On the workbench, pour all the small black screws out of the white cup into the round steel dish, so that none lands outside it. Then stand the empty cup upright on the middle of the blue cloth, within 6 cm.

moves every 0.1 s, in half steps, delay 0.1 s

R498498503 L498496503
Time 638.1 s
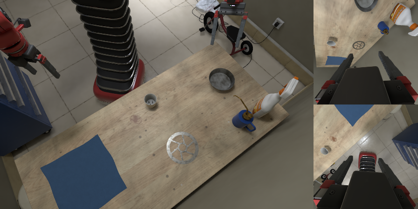C568 R398643336500600500402500520080e369580375 L565643366496580440594482471080e532607434

L497498501498504499500
L495502497496508500500
L491510492492516498500
L489516487486524496500
L485522482481532493500
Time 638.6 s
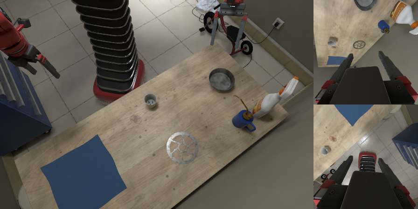C568 R398643336500600500402500520080e369580375 L565644365494579439592481466080e533609435

L485524479474536489500
L483526478471538485500
L481528477469536482500
L480530479471534478500
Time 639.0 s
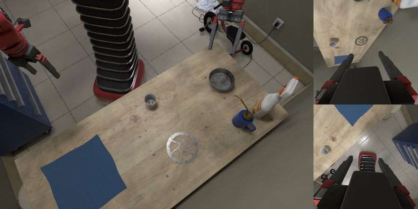C568 R398643336500600500402500520080e369580375 L563648362486572432584472454080e534615435

L478530478470532475500
L477532477471530471500
L476534478472528469500
L474536477473526467500
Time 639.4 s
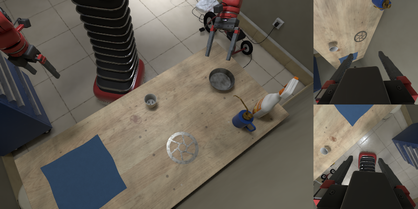C568 R398643336500600500402500520080e369580375 L560654357481561423567451445080e531629433

L474536477474524466500
L473536479476522462500
L470538480477522461500
L467540481480520460500
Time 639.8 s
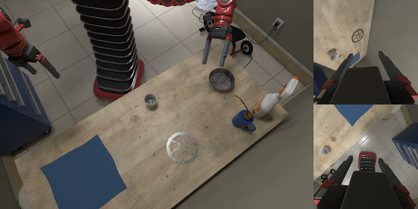C568 R398643336500600500402500520080e369580375 L555660353481553417548431445080e525641429

L466540480481520458500
L462540477483518458500
L463540480484518456500
L460542481484516456500
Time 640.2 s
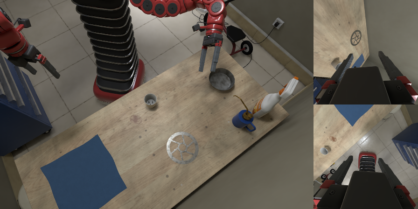C568 R398643336500600500402500520080e369580375 L550667350484548414524417449080e517651425

L461538484485516454500
L456540483487516455500
L458536484490516454500
L453538486492518455500
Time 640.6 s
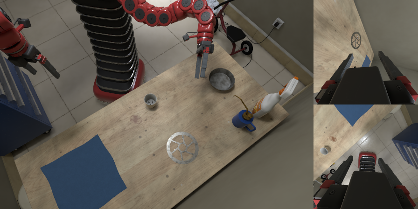C568 R398643336500600500402500520080e369580375 L544674347488545411497411455080e507660422

L452536487493520454500
L451536492494522455500
L447536492496522456500
L449534493496524456500
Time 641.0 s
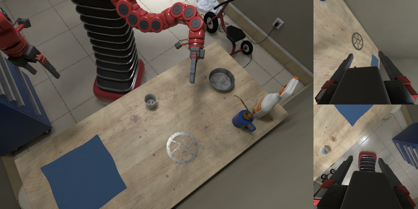C568 R398643336500600500402500520080e369580375 L536680344489544411469413461080e499667420

L446534496498524457500e456526492
L444534497500528458500
L443532498501528459500
L444532499501530459500
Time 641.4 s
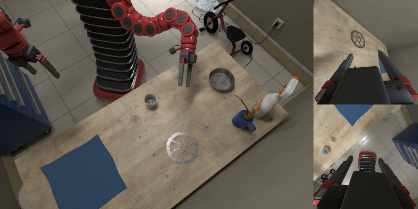C568 R398643336500600500402500520080e369580375 L528686343488546412444424468080e492671420

L444532499500530461500
L443532501500532461500
L443532501500532461500e478524517
L442532503500532461500e481524521
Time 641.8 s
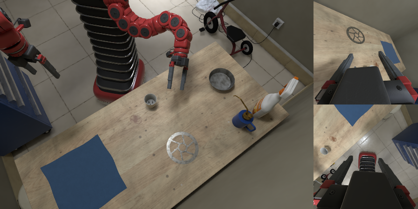C568 R398643336500600500402500520080e369580375 L519692343484550415424439479080e487675421

L442530503499532462500
L442530503499532462500
L444530504499532462500
L444530504499532462500
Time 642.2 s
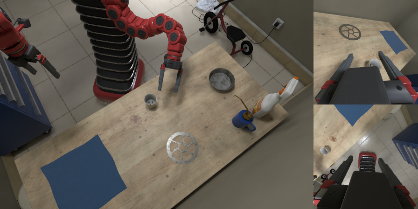C568 R398643336500600500402500520080e369580375 L511697343481553417411455492080e484677424

L444530504497534461500
L447530503496534463500
L447530503496534463500
L449528504497534466500
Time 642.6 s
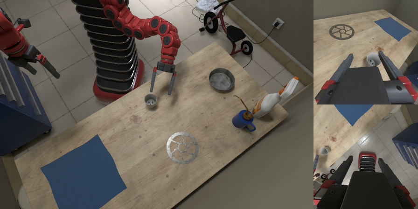C568 R398643336500600500402500520080e369580375 L502702343478557421404476510080e480680426

L450528505499532467500
L457524505498528473500
L466518503499522478500
L477512503498514487500
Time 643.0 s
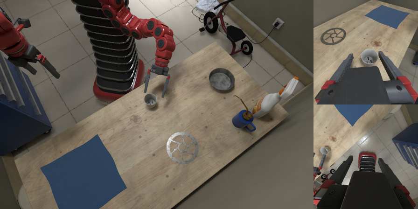C568 R398643336500600500402500520080e369580375 L494707343475560424404494527080e477681427

hold
L493500503
hold
hold
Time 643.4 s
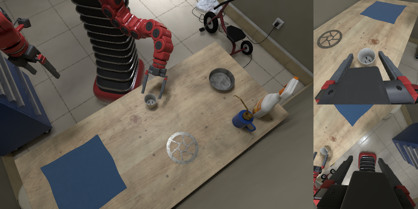C568 R398643336500600500402500520080e369580375 L492709344474561425406500533080e476682428

hold
hold
hold
L498496503
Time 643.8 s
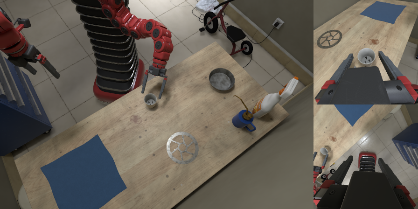C568 R398643336500600500402500520080e369580375 L492709344474561425406500533080e476682428

L497494505
hold
L498496503
hold
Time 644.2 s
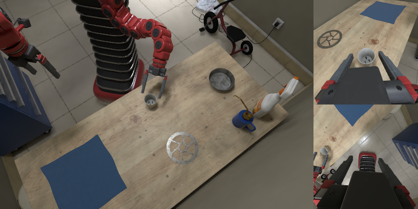C568 R398643336500600500402500520080e369580375 L491708344474561425406500533080e476682428

hold
L498508496501500498500
L494522490
L491542480
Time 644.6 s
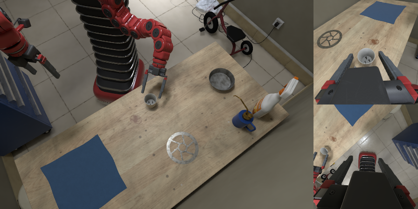C568 R398643336500600500402500520080e369580375 L491709344474561426406500533080e476682428

L489556475
L489560472
L489558475
L491550480
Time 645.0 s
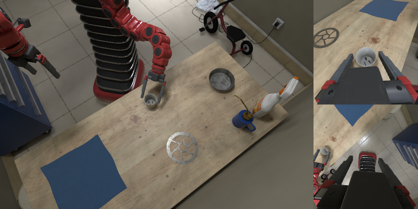C568 R398643336500600500402500520080e369580375 L490718339473562426406500534080e475685426

L492538486
L495524492
hold
hold
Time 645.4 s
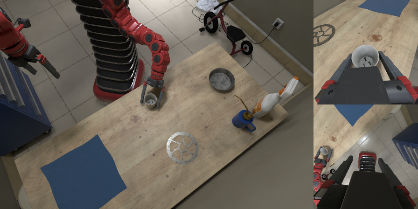C568 R398643336500600500402500520080e369580375 L489725336473562426406500534080e474686425

L499496502498500499460
L499496502500500500460
L499496502500500500460
L499498502500500500460
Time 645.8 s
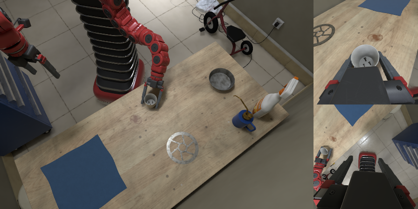C568 R398643336500600500402500520080e369580375 L489725336474561426406500533061e474686425

L499498502500500500490
L499498502500500500490
L501498503500500500490
hold
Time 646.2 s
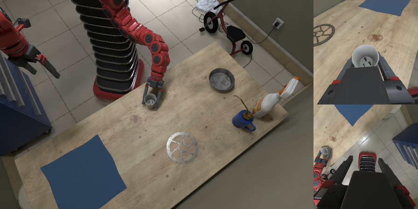C568 R398643336500600500402500520080e369580375 L489725336474562426406500533059e474686425

hold
L498498503
hold
hold
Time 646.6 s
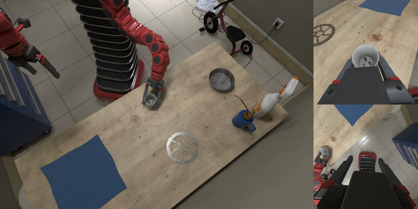C568 R398643336500600500402500520080e369580375 L489725336474561426406500533059e474686425

hold
L502480501
L505462503500498500500
L525438505501492503500
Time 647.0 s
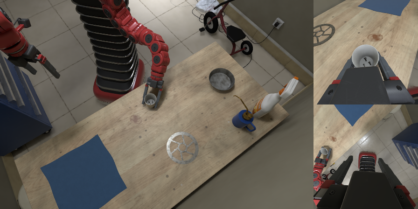C568 R398643336500600500402500520080e369580375 L489724336474562426406500533059e474686425

L542428511502482508500
L562432516503470514500
L571444517503462518500
L575460519502456520500
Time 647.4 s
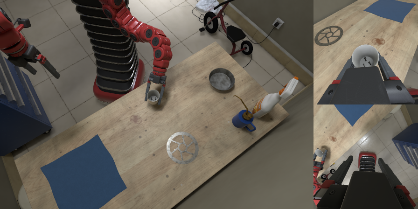C568 R398643336500600500402500520080e369580375 L496714338479562424403496523059e477682425

L576468517500454519500
L578474518500452519500
L579478519501452517500
L579480519500450519500
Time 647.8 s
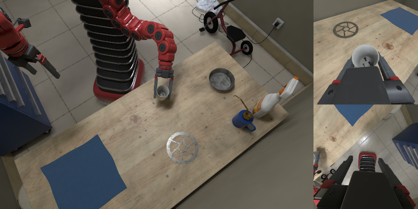C568 R398643336500600500402500520080e369580375 L508709341492561421401484497059e478681426

L581484520499450518500
L582486523497450517500
L583488524496452519500
L586488523494452518500
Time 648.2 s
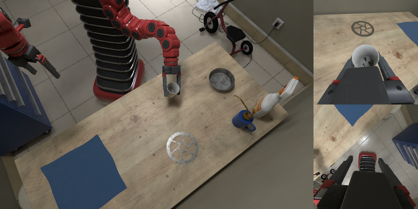C568 R398643336500600500402500520080e369580375 L520707343506561421407475474059e478681426

L586488523494452518500
L588490524494452518500
L590490525493452519500
L591492526491452518500
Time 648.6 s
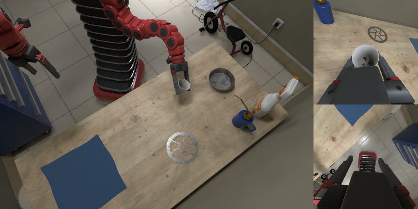C568 R398643336500600500402500520080e369580375 L534706347520560423420465451059e480680425

L593494528489452519500
L592496529489452519500
L594498530487454518500
L596496530487454518500
